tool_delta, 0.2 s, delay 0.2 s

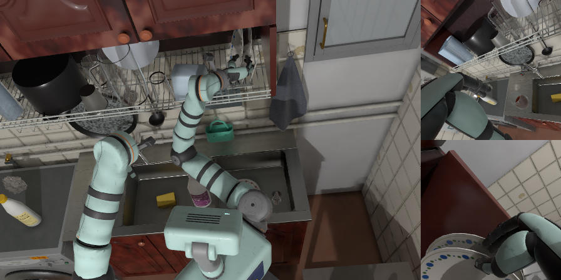R -14 814 873, 15 17 97, 95 26 -19, 17, tips 13 24 105, 18 54 106, 3 54 105. L -347 779 481, 0 100 0, 73 0 -68, 81, tips 13 10 103, 18 -89 104, 3 -89 105. Camera 2485, -12 82 57, 99 14 0

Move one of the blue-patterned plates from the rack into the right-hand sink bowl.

R499495528500501500499t500500500i500500500 L499499500
